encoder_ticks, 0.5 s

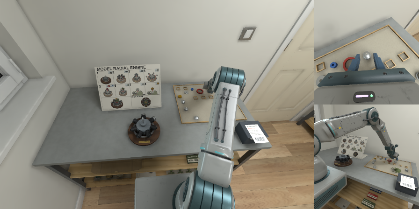R joints 25 64 0 73 -5 -1 5, 772 -327 57, 64 -29 -71, -42 -91 0, 40. Torso joints 518. Base. Head -5 48. Camera 2 143 768, 67 -6 -74, -9 -100 0
2328,2772,2046,2875,1993,2034,2106,40,518,0,0,2048,1992,2593

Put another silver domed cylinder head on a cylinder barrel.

2327,2795,2046,2849,1993,2037,2106,40,518,0,0,2048,1992,2594
